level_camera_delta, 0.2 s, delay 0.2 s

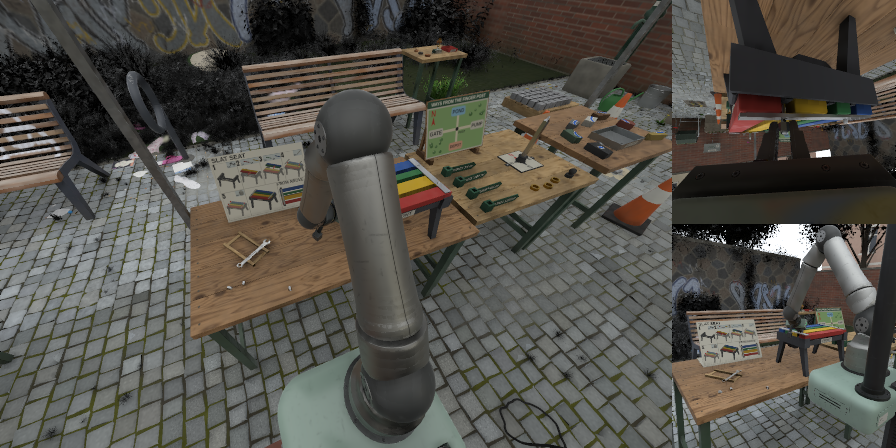R 51 590 600, 52 53 67, -79 1 62, 14. Camera 861, 0 75 67, 100 0 0

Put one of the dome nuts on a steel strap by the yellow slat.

R500501500500500500510
